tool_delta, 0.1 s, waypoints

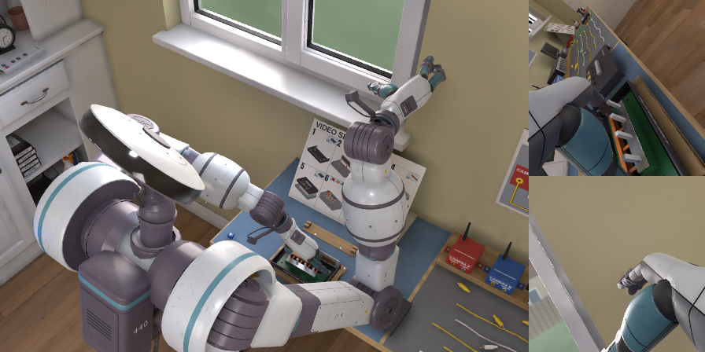R 314 813 1140, 4 26 97, 91 -40 7, 119, tips 21 -14 152, 30 130 154, 6 130 155. L 113 1510 1120, 19 95 25, -81 1 59, 81, tips 21 11 153, 21 -128 153, 9 -54 91. Base. Camera 1549, -1 71 71, 100 1 0

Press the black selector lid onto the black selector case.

R501500500499500500500t500500500 L498500493500500500501t500500500i500500500m500500500 B500500500
